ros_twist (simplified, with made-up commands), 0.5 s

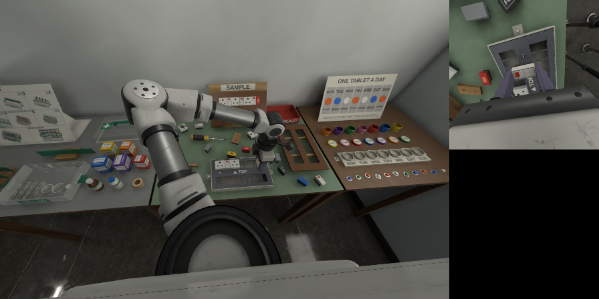R 587 -186 93, 0 0 -100, -100 2 0, 44. Base. Head -4 53. Camera 244 -5 650, 61 -5 -79, -8 -100 0

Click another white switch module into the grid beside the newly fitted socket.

twist: {linear: {x: 0.062, y: 0.121, z: -0.027}, angular: {x: -0.01, y: 0.00, z: 0.04}}
gripper: {position: 0.034}
cmd_vel: {linear: {x: 0.000, y: 0.000}, angular: {z: 0.000}}
head: {pan: 0.00, tilt: 0.00}
